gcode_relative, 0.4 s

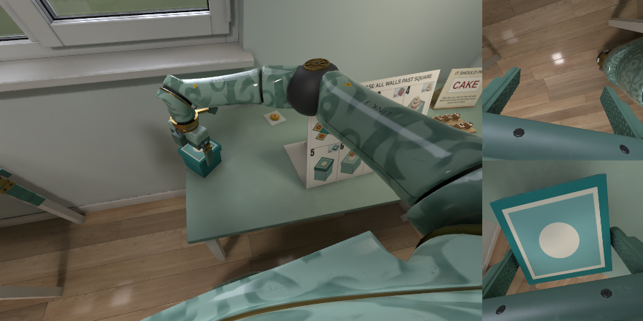R 532 2 880, 0 0 -100, -82 -57 0, 110. L 474 402 961, 0 0 -100, -60 -80 0, 100. Base. Head -18 54. Camera 145 -23 1339, 55 -18 -81, -31 -95 0

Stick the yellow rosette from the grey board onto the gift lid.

T1 G91 G1 X-0.4 Y-0.9 Z28.6
